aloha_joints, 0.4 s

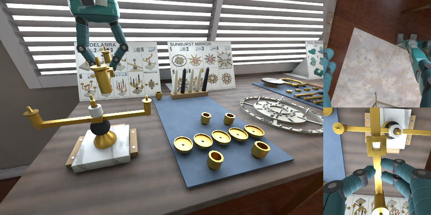R joints 94 47 -64 89 90 -97 -14, 513 -112 222, 0 0 -100, 26 97 0, 6, tips 0 -11 143, 12 12 146, -12 12 145. L joints 87 137 -55 120 -55 102 -77, 221 468 396, 0 0 -100, 0 -100 0, 126, tips 0 75 145, 12 -74 147, -12 -74 147. Torso joints 466. Base. Head -34 30. Camera 182 -50 279, 72 -48 -50, -56 -83 0
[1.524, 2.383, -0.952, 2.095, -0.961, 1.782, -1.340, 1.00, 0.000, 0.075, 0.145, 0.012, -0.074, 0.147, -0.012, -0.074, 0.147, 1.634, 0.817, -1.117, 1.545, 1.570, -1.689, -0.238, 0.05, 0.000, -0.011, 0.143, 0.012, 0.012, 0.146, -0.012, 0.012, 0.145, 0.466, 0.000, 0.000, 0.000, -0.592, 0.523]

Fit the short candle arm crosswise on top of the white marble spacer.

[1.525, 2.384, -0.952, 2.095, -0.960, 1.782, -1.341, 1.00, 0.000, 0.075, 0.145, 0.012, -0.074, 0.147, -0.012, -0.074, 0.147, 1.623, 0.788, -1.126, 1.548, 1.552, -1.674, -0.114, 0.00, 0.000, 0.011, 0.132, 0.012, -0.006, 0.137, -0.012, -0.006, 0.137, 0.466, 0.000, 0.000, 0.000, -0.592, 0.523]
